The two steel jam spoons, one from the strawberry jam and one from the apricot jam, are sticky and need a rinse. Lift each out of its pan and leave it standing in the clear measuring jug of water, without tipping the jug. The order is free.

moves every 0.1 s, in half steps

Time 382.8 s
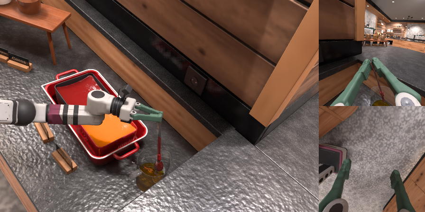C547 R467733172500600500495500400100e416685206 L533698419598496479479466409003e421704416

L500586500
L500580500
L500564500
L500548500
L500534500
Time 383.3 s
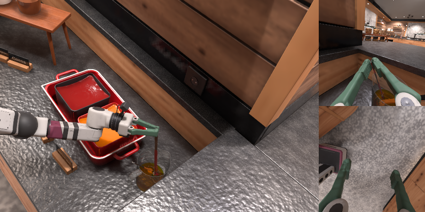C547 R468733172500600500495500400100e416685206 L533716419598496479479466408003e423710408

L500524500
L498512499
hold
hold
hold
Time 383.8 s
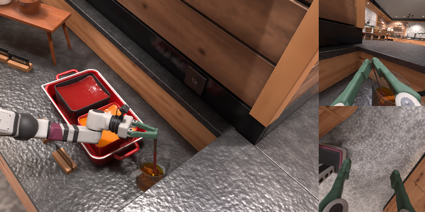C547 R467733172500600500495500400100e416685206 L533719418598496479479466408003e424710407

hold
hold
hold
hold
hold
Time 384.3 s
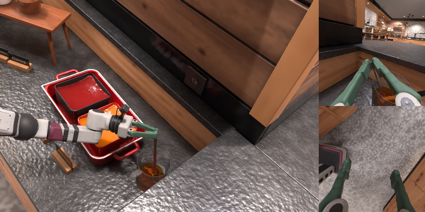C547 R468733172500600500495500400100e416685206 L533719419598496479479466408003e424710407

L500500500500500500536
hold
hold
hold
hold
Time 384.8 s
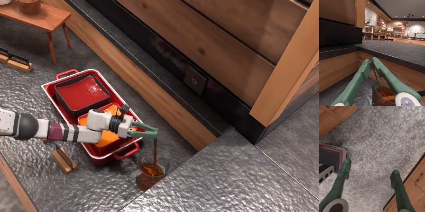C547 R468733172500600500495500400100e416685206 L533719419598497479479466408003e424710407

hold
hold
hold
hold
hold
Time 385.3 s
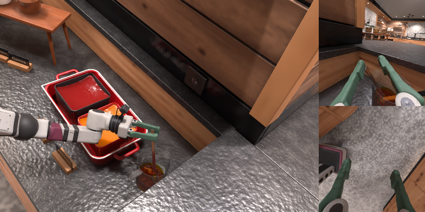C547 R467733172500600500495500400100e416685206 L533719418598496479479466408034e424710407

hold
hold
hold
hold
L497498501
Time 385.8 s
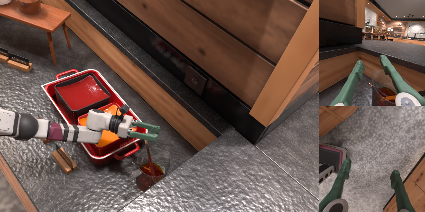C547 R467733172500600500495500400100e416685206 L533719418598496479479466408042e424710407

L481492505
L458486510
L435476515
L420466519501500498500
L418460519
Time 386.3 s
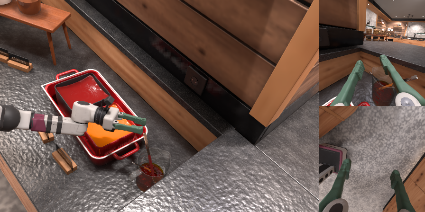C547 R467733172500600500495500400100e416685206 L517713422598497479479466408042e408711414

L426458516
L443466510
L463478506
L483490504
hold
